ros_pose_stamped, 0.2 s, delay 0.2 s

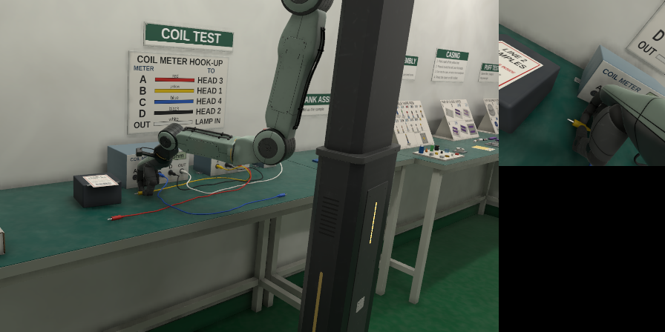R 592 77 -3, 4 9 -100, 93 -37 0, 0, tips 23 43 128, 25 66 130, 8 53 78, -13 50 70. Base. Camera -566 1073 510, 57 -78 -25, -79 -60 8
pose: {position: {x: 0.5923, y: 0.0768, z: -0.0028}, orientation: {x: -0.825, y: -0.563, z: -0.041, w: 0.028}}
gripper: {position: 0.0000}
thumb: {thumb_x: 0.0229, thumb_y: 0.0430, thumb_z: 0.1278}
index: {index_x: 0.0247, index_y: 0.0662, index_z: 0.1304}
middle: {middle_x: 0.0083, middle_y: 0.0527, middle_z: 0.0776}
ring: {ring_x: -0.0132, ring_y: 0.0501, ring_z: 0.0697}
base: {forward: 0.0000, left: 0.0000, turn_left: 0.000}

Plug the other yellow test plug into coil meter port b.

pose: {position: {x: 0.5924, y: 0.0769, z: 0.0014}, orientation: {x: -0.825, y: -0.563, z: -0.041, w: 0.028}}
thumb: {thumb_x: 0.0244, thumb_y: 0.0574, thumb_z: 0.1202}
index: {index_x: 0.0280, index_y: 0.0508, index_z: 0.1208}
middle: {middle_x: 0.0082, middle_y: 0.0534, middle_z: 0.0764}
ring: {ring_x: -0.0143, ring_y: 0.0516, ring_z: 0.0676}
